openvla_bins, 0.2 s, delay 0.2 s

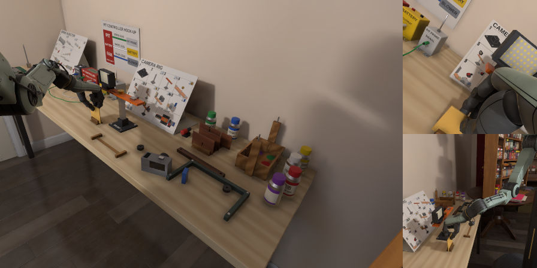R -513 -133 1060, 2 77 64, 63 -51 59, 0, tips 19 45 148, 31 63 150, 8 63 150, -13 50 68. Base. Camera 1354, 11 -86 -50

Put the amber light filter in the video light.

127 123 122 128 128 128 0 128 128 128 128 128 128 128 128 128 128 128 128 128 128 128
